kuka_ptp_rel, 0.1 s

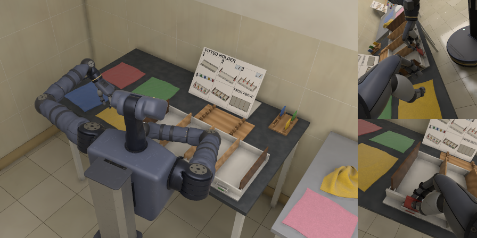R joints 73 -9 -98 94 -152 86 -57, 441 218 76, 10 36 -93, 99 -15 4, 0, tips 14 39 125, 23 54 125, 4 54 126, -10 43 56, -22 42 51. L joints 73 78 -68 80 123 -94 -86, 449 450 183, 0 0 -100, 2 100 0, 26, tips 15 -27 124, 23 -68 125, 6 -67 125, -10 -40 66, -21 -39 59. Torso joints 679. Base. Camera -655 -510 1336, 67 33 -66, 46 -89 2

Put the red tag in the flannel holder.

R: PTP_REL {A1 -0.06, A2 -0.02, A3 -0.07, A4 -0.08, A5 -0.06, A6 -0.07, A7 0.03}
R: GRIP(0.0)
